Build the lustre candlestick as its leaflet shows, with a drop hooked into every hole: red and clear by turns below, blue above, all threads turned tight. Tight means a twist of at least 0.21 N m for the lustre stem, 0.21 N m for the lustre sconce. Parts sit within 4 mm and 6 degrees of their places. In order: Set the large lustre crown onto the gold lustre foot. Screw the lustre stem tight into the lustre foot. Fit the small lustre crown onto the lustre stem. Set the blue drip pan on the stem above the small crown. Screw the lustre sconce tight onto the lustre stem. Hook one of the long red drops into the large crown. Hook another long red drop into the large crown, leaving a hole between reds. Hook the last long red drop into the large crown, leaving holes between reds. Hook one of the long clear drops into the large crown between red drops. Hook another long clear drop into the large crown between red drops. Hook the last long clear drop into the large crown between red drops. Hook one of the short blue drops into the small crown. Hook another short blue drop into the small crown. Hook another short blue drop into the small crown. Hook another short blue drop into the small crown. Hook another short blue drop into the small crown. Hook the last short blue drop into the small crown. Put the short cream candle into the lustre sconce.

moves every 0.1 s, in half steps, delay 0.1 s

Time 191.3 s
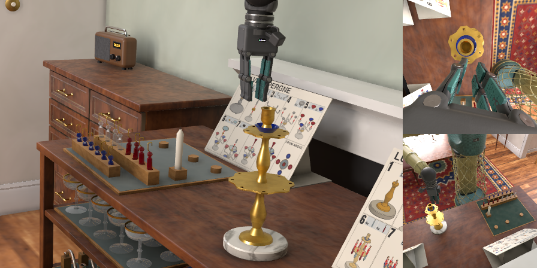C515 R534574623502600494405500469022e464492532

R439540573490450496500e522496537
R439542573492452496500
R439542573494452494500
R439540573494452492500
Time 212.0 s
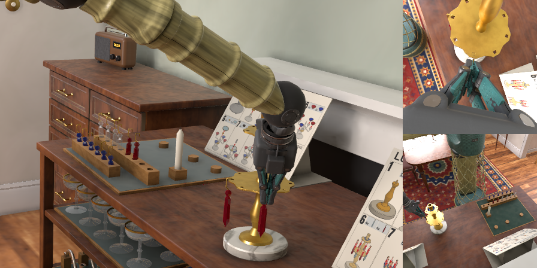C515 R545617582501591542600500499002e449508510

hold
R500502500
hold
hold
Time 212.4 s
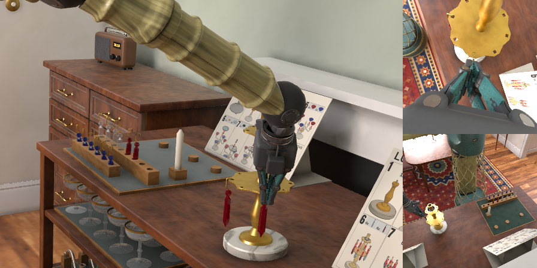C515 R545617582501591542600500499002e449508511

hold
hold
R498500500
hold
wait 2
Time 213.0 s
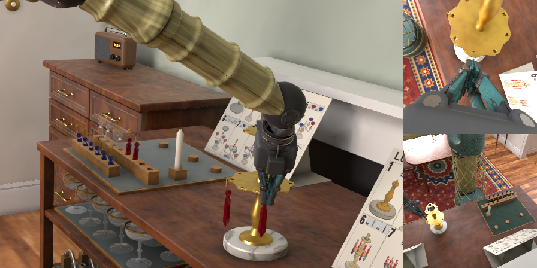C515 R545617581501591542600500499002e449509510

hold
hold
R498498504
hold
R496500504
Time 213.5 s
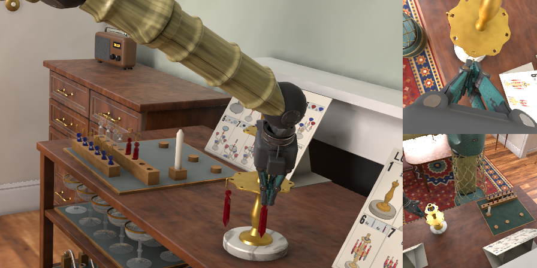C515 R545617581501591543600500499002e449508511

R496500504
hold
hold
R494502510
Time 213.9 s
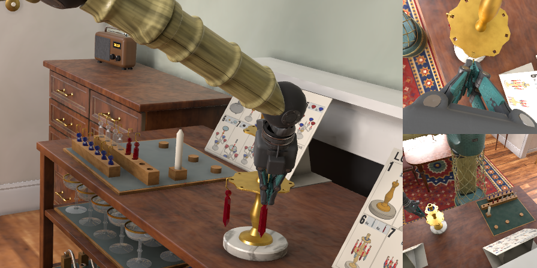C515 R545617582501591543600500499002e449508511

R495502518
R495506520
R495508518
R495510512
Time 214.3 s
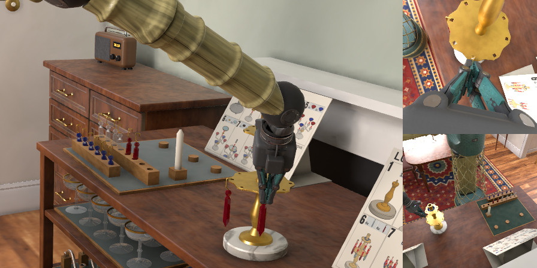C515 R545618585500591542600500499002e450508512

R496508504
hold
hold
R498502502
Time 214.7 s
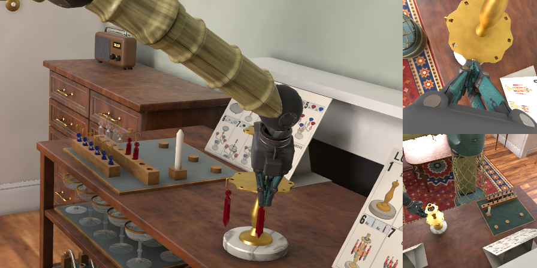C515 R544619586501591542600500499002e451508513

hold
hold
R498500500
R498500498
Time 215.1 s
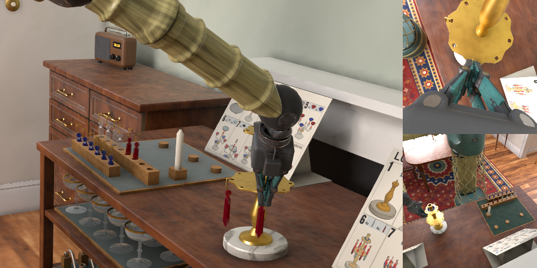C515 R544619586501591542600500499002e451508513

hold
hold
hold
R500502500500500500516
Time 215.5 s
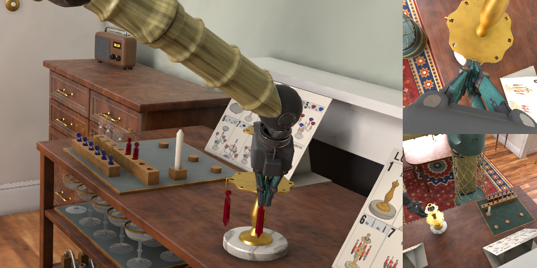C515 R544619586501591542600500499002e451508513

hold
hold
hold
hold
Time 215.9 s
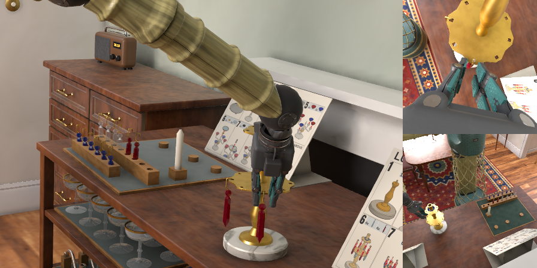C515 R544619585501591543600500499022e451508513

hold
hold
hold
hold
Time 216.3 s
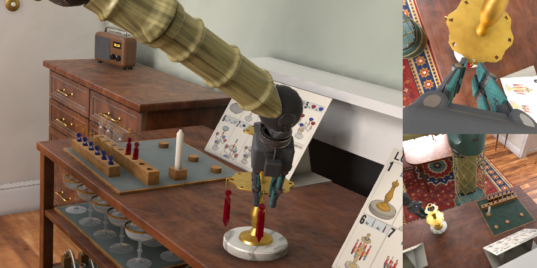C515 R544619585501591542600500499022e451509513

hold
hold
hold
hold
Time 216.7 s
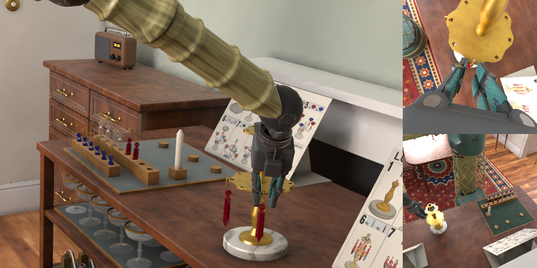C515 R544619585501591543600500499022e451509513

hold
hold
hold
hold
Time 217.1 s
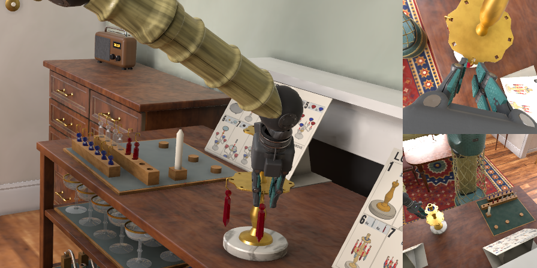C515 R544619585501591543600500499022e451509513

hold
hold
hold
hold
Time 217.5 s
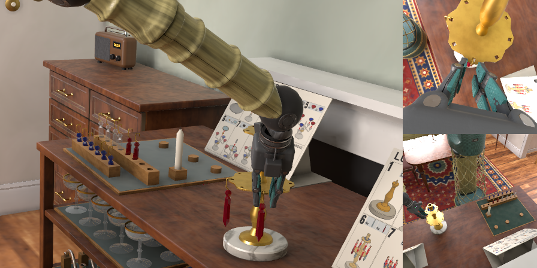C515 R544619585501590543600500499022e451508513

hold
hold
R498494494
R495488484
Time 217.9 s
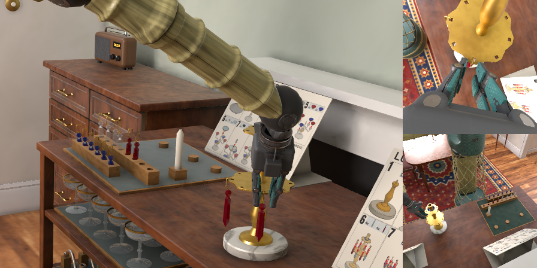C515 R544619585501591543600500499022e451508512

R487480473498502500500
R474474465500504500500
R453474470500508500500
R431482483500512500500
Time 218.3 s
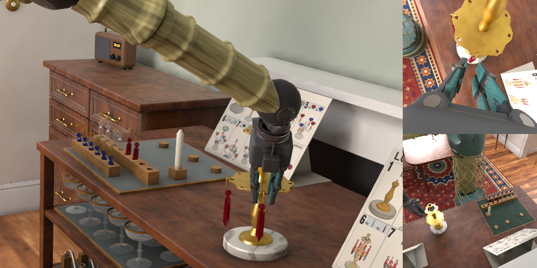C515 R541614579502591542600500497022e441512503

R418488510500514500500
R413496534500516502500
R419498560500518502500
R426500578500518500500
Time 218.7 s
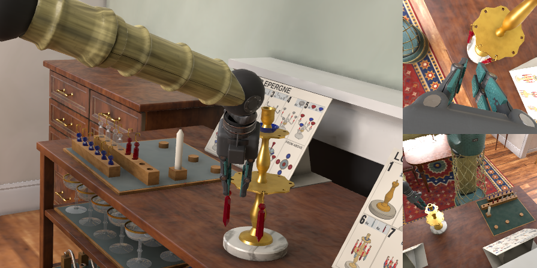C515 R523612582506591542599500485022e426524491

R436500591500518500500
R445500601500518502500
R449498604500516502500
R453498606500516500500
